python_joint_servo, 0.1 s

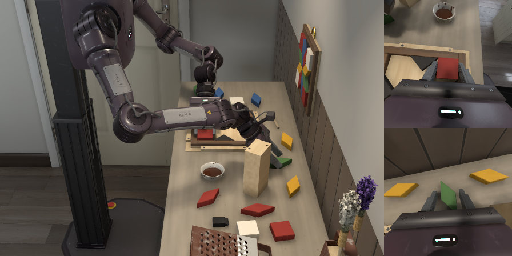R joints 31 45 -50 89 -23 -48 -98, 634 -260 25, 67 -8 -74, -12 -99 0, 54. L joints 31 19 -55 95 -61 -26 -142, 392 -120 37, 1 -66 -75, -100 -2 1, 53. Torso joints 810. Base. Camera 432 -1502 939, -5 84 -54, 100 5 -2
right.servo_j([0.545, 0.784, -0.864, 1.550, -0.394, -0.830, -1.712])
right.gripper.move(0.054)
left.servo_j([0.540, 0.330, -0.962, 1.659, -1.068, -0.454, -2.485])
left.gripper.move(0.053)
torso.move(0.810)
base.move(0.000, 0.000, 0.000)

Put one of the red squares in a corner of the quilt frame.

right.servo_j([0.545, 0.783, -0.863, 1.550, -0.397, -0.829, -1.711])
right.gripper.move(0.014)
left.servo_j([0.543, 0.329, -0.962, 1.656, -1.071, -0.453, -2.484])
left.gripper.move(0.068)
